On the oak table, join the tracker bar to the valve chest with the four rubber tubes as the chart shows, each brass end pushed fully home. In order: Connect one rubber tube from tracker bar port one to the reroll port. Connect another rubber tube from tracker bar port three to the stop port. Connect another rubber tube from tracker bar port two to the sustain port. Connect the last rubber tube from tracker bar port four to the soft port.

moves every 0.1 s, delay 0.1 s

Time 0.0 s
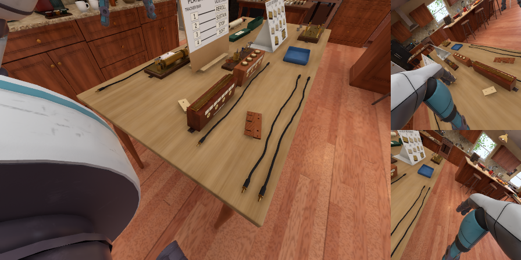C549 R622533328500600500580500561119t521486652i530630654m506630655e631519207 L452524387500600501420501440119t521514652i530370654m506370654e358548335 E553549

hold
R500498500 L500499500
R500494500e499505504 L500495500e503502504
R499489500e498506507 L500490499e507500507
R499485500e497503507 L500484500e507495508
R500480500e496496506 L500481500500500500500e506489507
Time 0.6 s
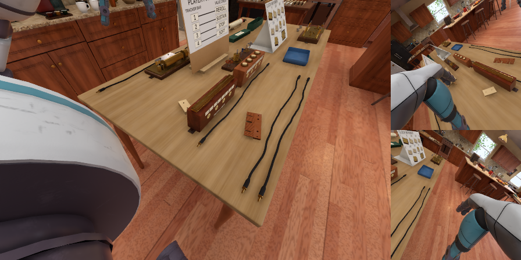C549 R622533328500600500580500561119t521486652i530630654m506630655e631522208 L452524387501600501420501440119t521514652i530370654m506370654e360551337 E553549

R500477499e495493507 L499477500e506486508
R500472500500500499500e495490508 L500472499e508484510
R500476500e495490506 L500476500500500500500e507485508
R500478500e496487504 L500478500e505484505
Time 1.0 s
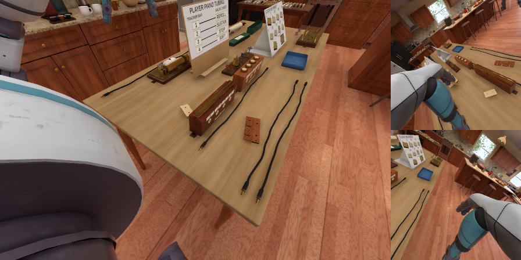C549 R624531329501600500580499561119t521486652i530630654m506630655e630527212 L454522388501600501420501440119t521514652i530370654m506370654e364553342 E553549

R500479500e496485503 L500479500e503483503
R500478500e496485503 L500478500e503481503
R500475500e496484503 L500476500e503480504
R500479500e496485503 L500479500e503482503
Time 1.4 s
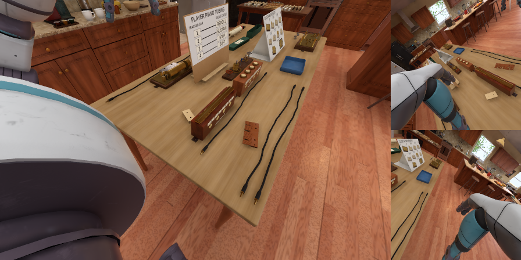C549 R626530330501600500579499561119t521486652i530630654m506630655e630531215 L455522390501600501420501440119t521514652i530370654m506370654e368555345 E553549

R500478500e496484502 L500479500e503482503
R500477500e496483502 L500477500e503481503
R499477500e496483502 L500477500e502480503
R499479500e496485502 L500479500e502482502
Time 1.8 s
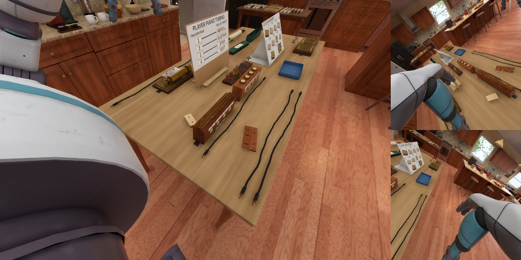C549 R628530332501600500580499561119t521486652i530630654m506630655e630532218 L457522391501600501420501440119t521514652i530370654m506370654e371555348 E553549

R500478500e496483502 L500478500e502482502
R500479500e496483500 L500479500e502483501
R500478499e495482500 L500478499e502481501
R500475499e494480500 L500477499501500499500e501479500
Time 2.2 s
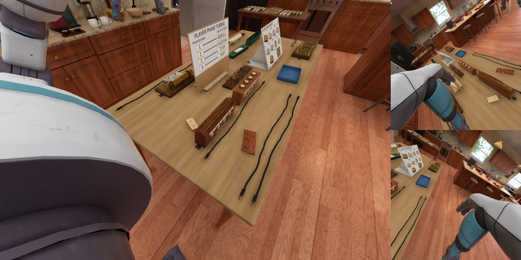C549 R629530333501600500579499561119t521486652i530630654m506630655e631535220 L459522392501600501420501440119t521514652i530370654m506370654e374558350 E553549

R499474500e494479501 L500475500e501477501
R499479500e494483501 L499478500e501480501
R499480500501500499500e494484500 L499480500e501481501
R500479500e493483499 L500480500500500500500e501481500
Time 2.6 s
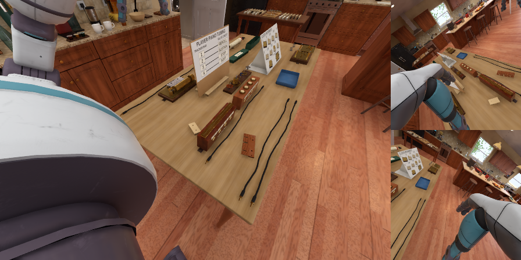C549 R632531335501600500579499561119t521486652i530630654m506630655e631537223 L462523395502600502420502440119t521514652i530370654m506370654e378559353 E553549

R500478500500500500500e491481500 L500479500e501479500
R501479500e490480500 L500478500e500478500
R501482500e489483500 L500480500e500479499
R500486500e488486499 L501484500e499481498
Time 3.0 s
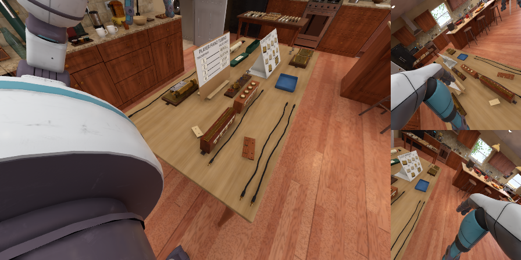C549 R636533338501600501579499561119t521486652i530630654m506630655e632541226 L466526398502600501420502440119t521514652i530370654m506370654e382562356 E553549

R500491501e488489498 L502489501500500501500e499485498
R501498501499500501500e490498501 L502495501e501491499
R502505501e494506504 L502500501499500501500e503499501
R502505501e498508503
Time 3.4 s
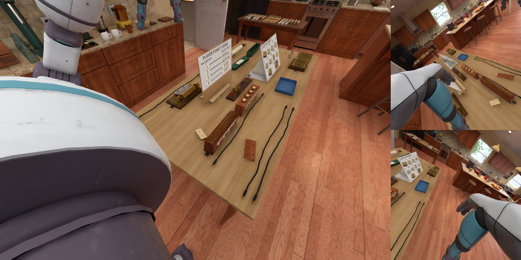C549 R642538343501600500579499561119t521486652i530630654m506630655e633547230 L472531402500600501420501440119t521514652i530370654m506370654e387566360 E553549

hold
hold
hold
R499498499 E498500
